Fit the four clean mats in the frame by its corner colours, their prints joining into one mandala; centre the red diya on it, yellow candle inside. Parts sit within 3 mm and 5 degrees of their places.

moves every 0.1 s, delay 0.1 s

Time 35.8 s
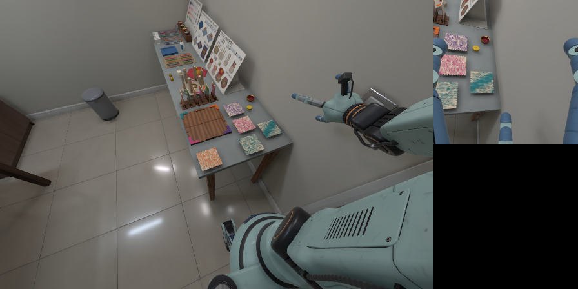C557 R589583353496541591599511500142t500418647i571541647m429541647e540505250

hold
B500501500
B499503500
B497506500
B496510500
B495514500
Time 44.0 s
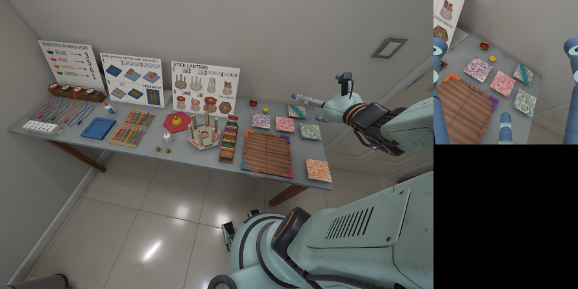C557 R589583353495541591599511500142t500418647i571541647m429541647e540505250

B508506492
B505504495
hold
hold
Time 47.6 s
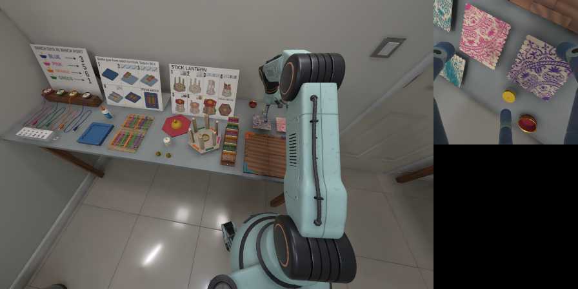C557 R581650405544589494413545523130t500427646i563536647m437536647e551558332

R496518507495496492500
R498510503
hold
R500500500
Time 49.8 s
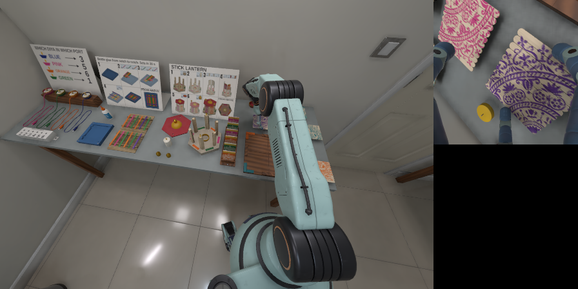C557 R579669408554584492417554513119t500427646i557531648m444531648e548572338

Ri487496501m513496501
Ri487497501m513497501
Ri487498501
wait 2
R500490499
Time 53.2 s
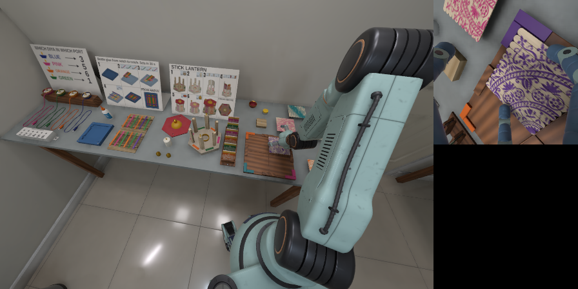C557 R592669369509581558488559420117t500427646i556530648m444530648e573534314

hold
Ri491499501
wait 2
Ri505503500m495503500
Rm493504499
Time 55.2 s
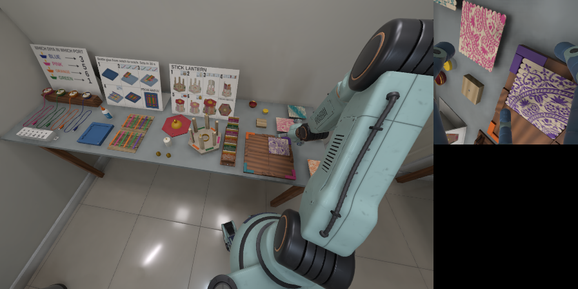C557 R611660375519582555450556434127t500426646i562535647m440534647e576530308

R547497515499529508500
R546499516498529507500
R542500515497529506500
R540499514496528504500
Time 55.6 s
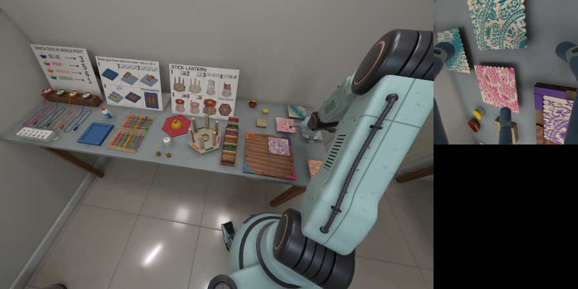C557 R628660381529585543424548457126t500427646i563536646m441533647e580535312

R537498514494527501500
R534496513493526498500
R529497512492525497500
R523498511492523495500
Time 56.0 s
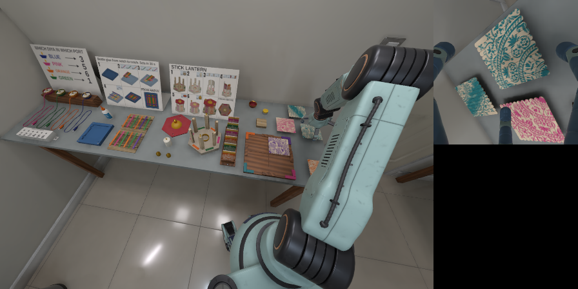C557 R644659386543589517412545488126t500427646i563536646m441533647e583544318

R520499510492523494500
R517501509493521493500
R514505507495518493500
R509510505497512495500
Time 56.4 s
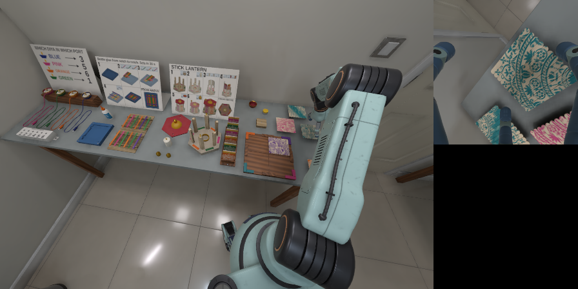C557 R651659388552585496415552508126t500427646i563536646m441533647e585558326

R505512503499507497500
R503508501
hold
hold
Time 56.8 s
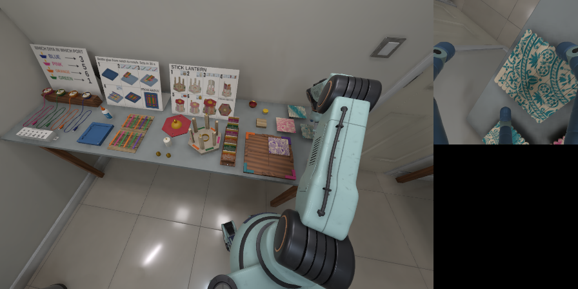C557 R652663389554584492417554513126t500427646i563536646m441533647e586563328

hold
R499507499499500500500m495503500
R499513498
R500513499500501500500
R500509500
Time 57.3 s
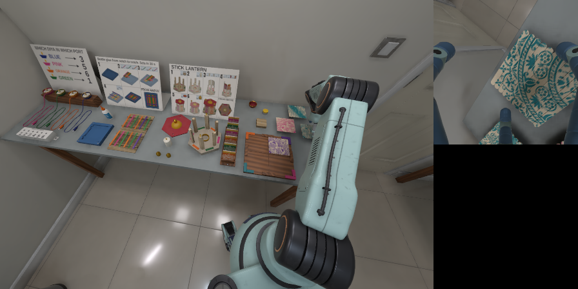C557 R652667388554584491417554513130t500427647i563536646m437536647e586566329

R500507500
R500504500
R500502500
hold
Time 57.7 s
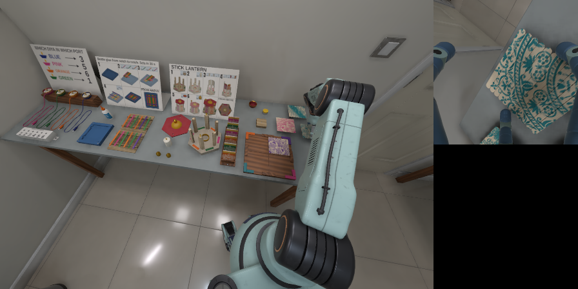C557 R652669388554584491417554513130t500427647i563536646m437536647e586567329

hold
hold
Ri489494502m510495502
hold
Ri489494502m510495502
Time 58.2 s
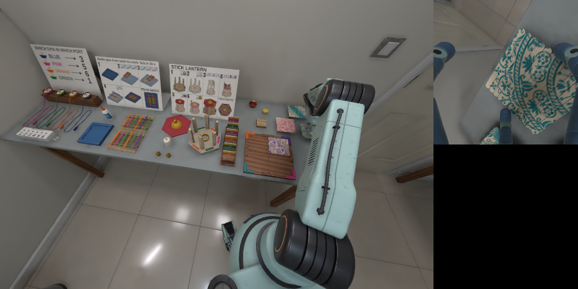C557 R652669388554584491417554513121t500427646i557532648m442533648e586567329

Ri488495501m512495501
Ri487496501m512495501
Rm513497501
Ri488498501
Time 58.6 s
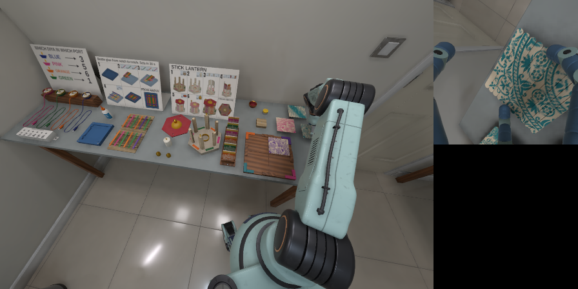C557 R652669388554584491417554513117t500427647i555530648m444530648e586567329

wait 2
R500491500
R498482498500502500500
R490480491502511503500
R480483484503522506500
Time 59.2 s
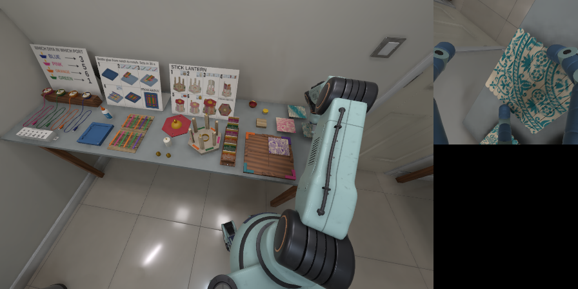C557 R650663387552585489417553520117t500427647i556530648m444530648e585562328

R472486479503530509500
R468489477503534510500
R466491476502535511500
R464492475501535512500
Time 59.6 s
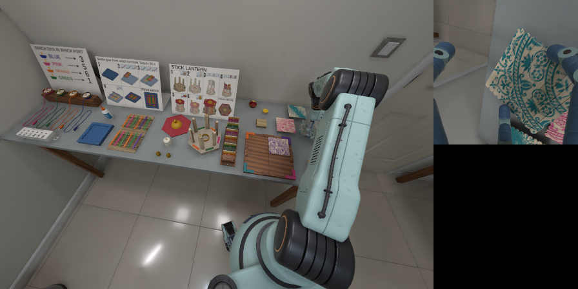C557 R638658378534591475427542554117t500427646i556530648m444530648e584557326

R463494475500535512500
R463495475500535512500
R462496475500535512500
R460497476500536512500
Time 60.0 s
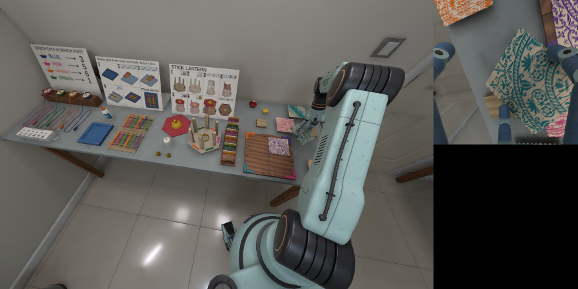C557 R621656367503594467458531585117t500427646i556530648m444530648e584550321

R460498477500536512500
R459499478499536511500
R459500479498536510500
R459500480497536509500
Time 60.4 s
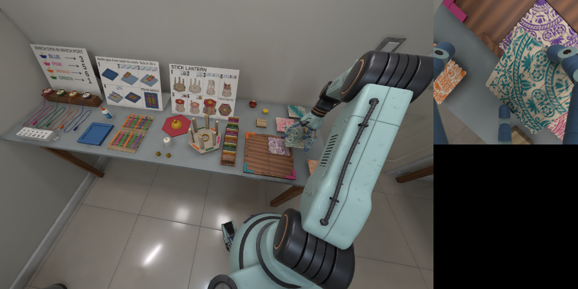C557 R603655357472592474503528596117t500427646i556530648m444530648e584542315

R459500481495536509500
R459501482493536509500
R460502484492536508500
R461502486490536507500
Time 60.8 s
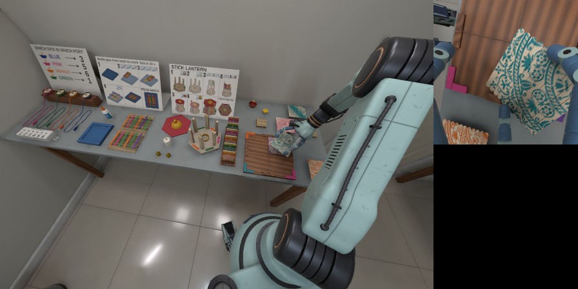C557 R585655350451586488548539579117t500427646i556530648m444530648e582535310

R460504486488535506500
R461505487487534505500
R462507488486534504500
R463510488486532503500
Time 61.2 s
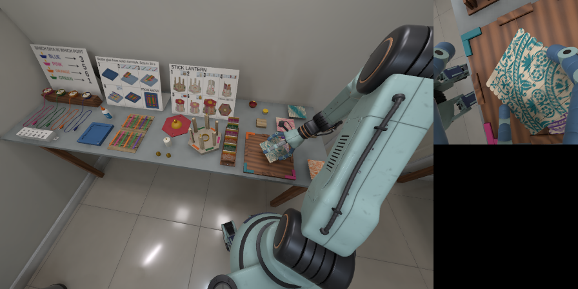C557 R567657345442581501576554537117t500427646i556530648m444530648e577530308

R467513489486528502500
R472515492487524501500
R481516495491516501500
R489516496495509500500
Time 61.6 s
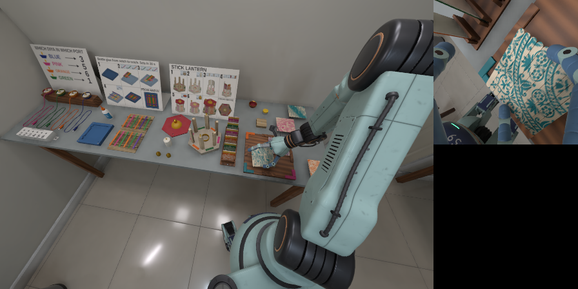C557 R554663341442581508581559493117t500427646i556530648m444530648e573531310

R496510498
R499503499500501500500
hold
hold
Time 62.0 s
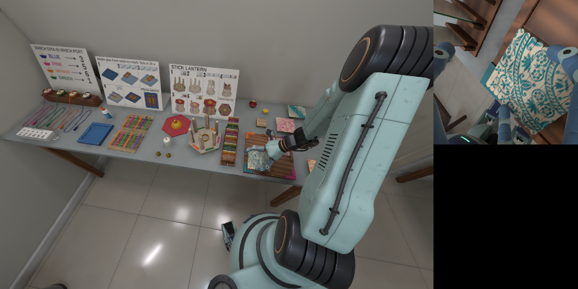C557 R552666340442581509580559487117t500427646i556530648m444530648e573533312

R499502501500500501500
R499505501
R499506500
R499505500
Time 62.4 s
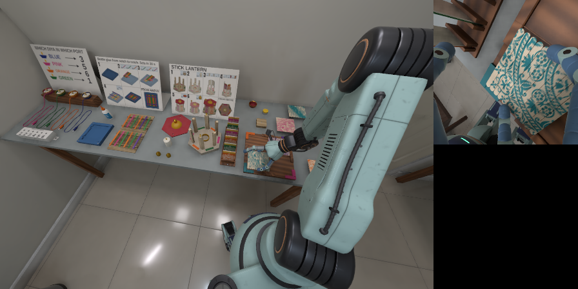C557 R552668340441581509579559487117t500427646i556530648m444530648e574534313

R500504500
R500503500
hold
hold
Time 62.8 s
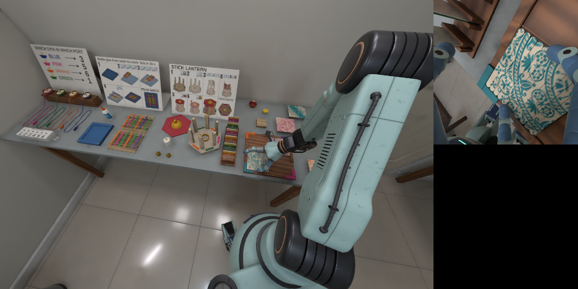C557 R552669340442581509580559487117t500427646i556530648m444530648e574535314

hold
Ri505503500m495503500
Ri506503500
Ri507504499m493503499
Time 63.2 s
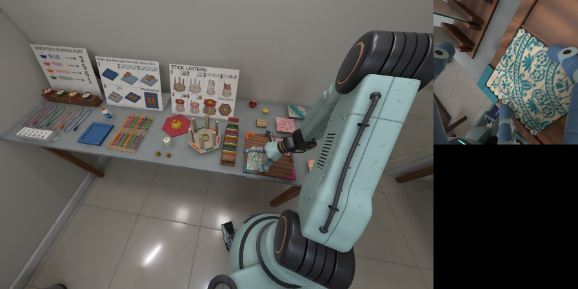C557 R551669340442581509580559487120t500427646i556531649m442532649e574535314

Ri509504498m494503499
Ri511505497m497501500
Rm499500500
R501501501i511504497
Rm501500500
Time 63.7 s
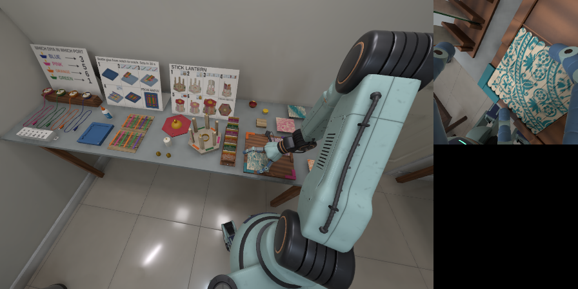C557 R552669340441581509579559487124t500427646i558531648m438534648e574535314

hold
Ri511505497
Ri511506497
hold
R500499502i510507497
R500490501
R503482502i510507497
R514480515501502500500i498500500m500501500
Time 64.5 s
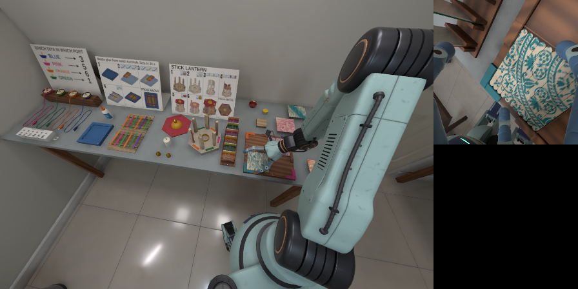C557 R552665340442581509580559487131t500427646i567537646m438534648e573532311

R526483531503504500500i494498501m500502499
R535488541503504500500i494497501
R539492547502503500500i495498500
R540495549502503500500m499501499
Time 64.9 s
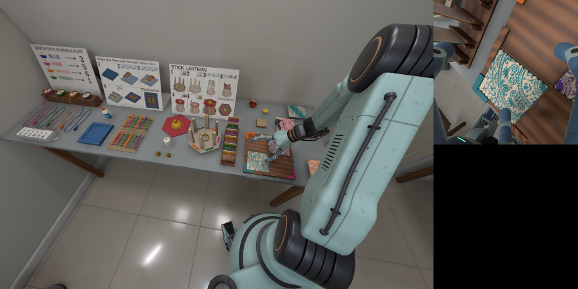C557 R566659357442580515579560485127t500426646i561534647m438535647e578534311

R539497548
R538499546500501499500i499500500
R538500546499500499500
R536499545499499499500
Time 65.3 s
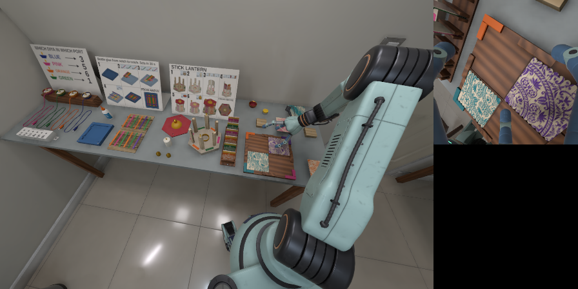C557 R583658378443581515579559484126t500427647i559534646m437536647e586545318

R533499543499499499500
R531499540498498499500
R529499537498497499500
R525502531499497498500
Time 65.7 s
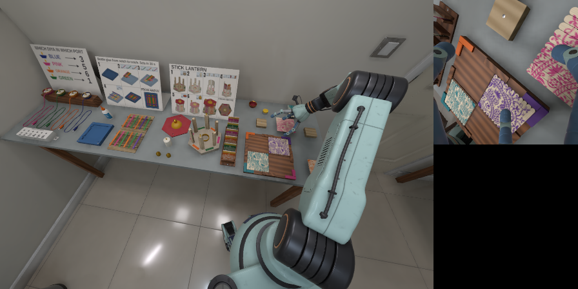C557 R598658397444582510581557485126t500427647i559534646m437536647e592563325

R520506526500497497500
R513510518
R507513511501499498500
R504509505
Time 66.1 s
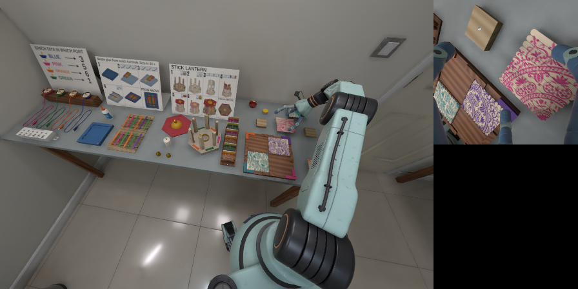C557 R603662403446584508583555487126t500427647i559534646m437536647e596578328

hold
hold
hold
R500506501i505503500
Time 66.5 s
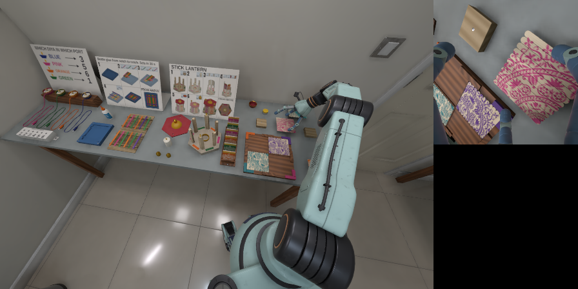C557 R604663404446584508583554488126t500427647i559534646m437536647e596579328

R501512501
R501513500
R500509500
R500506500
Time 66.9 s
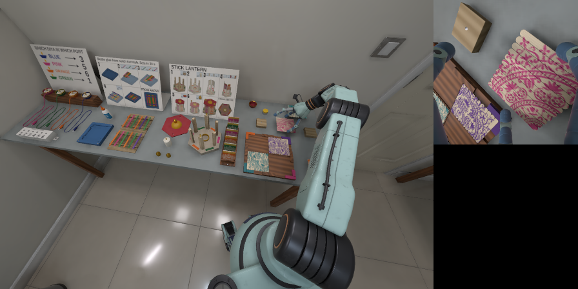C557 R604667404446584508583554488130t500427647i563537647m437536647e596583329

R500504500
hold
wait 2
Ri490494502m510495502
hold
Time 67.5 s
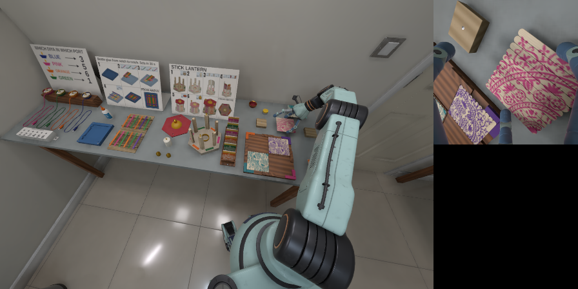C557 R604668404446584508583554488130t500427647i563537647m437536647e596583329

Ri491494502m510495502
Ri489495501m511495501
Ri488495501m512495501
hold
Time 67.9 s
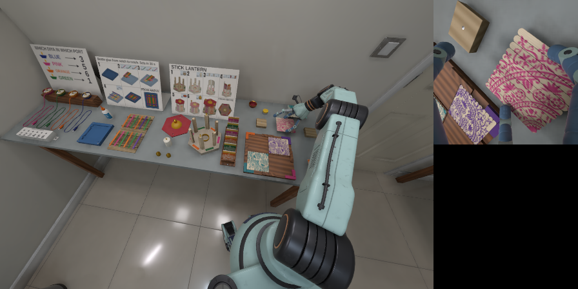C557 R604668404446584508583554488117t500427647i556530648m444530648e596583329

Ri488497501m512497501
Ri488498501
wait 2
R499492500
R499484499499502500500
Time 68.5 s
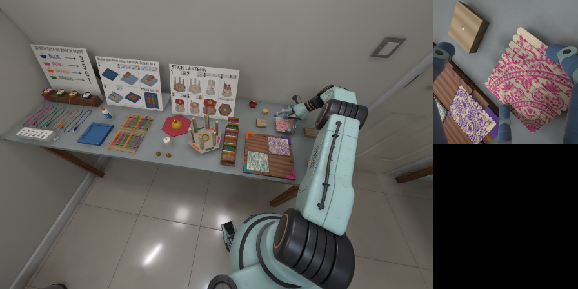C557 R604667404446584508583554488117t500427647i556529648m444530648e596582329

R498483496498509501500
R498487493497517502500
R497491489496523502500
R497494487495528502500
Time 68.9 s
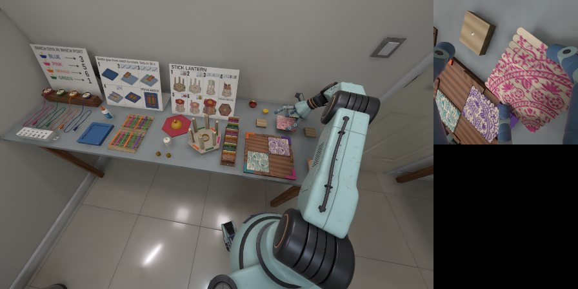C557 R603662402447583515578555471117t500427647i556529648m444530648e595568326

R496495486494531501500
R496496485494532499500
R496497484495533498500
R496498482495534498500
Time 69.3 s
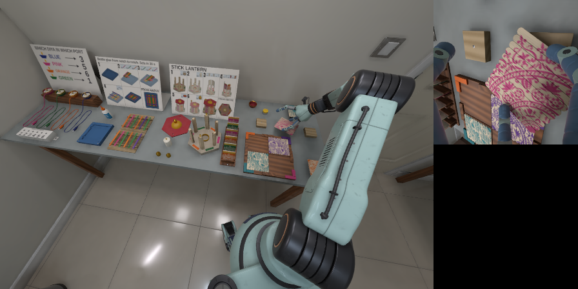C557 R602660396458585532554552434117t500427647i556529648m444530648e589550319

R497498481495534498500
R497498480495534498500
R497499478495534498500
R496499477495534497500
